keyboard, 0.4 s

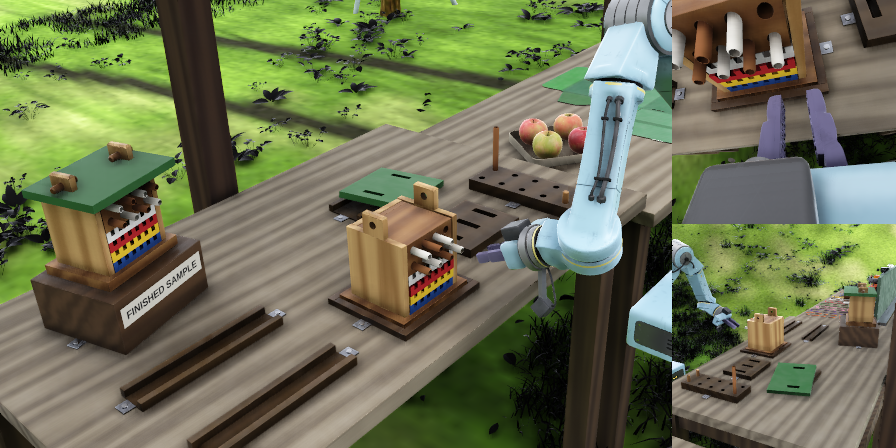R 191 660 1092, -64 46 62, 70 0 72, 19. Base. Camera 771, -4 47 88, 100 8 0

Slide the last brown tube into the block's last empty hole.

> d44 r24 w63 k9 l9
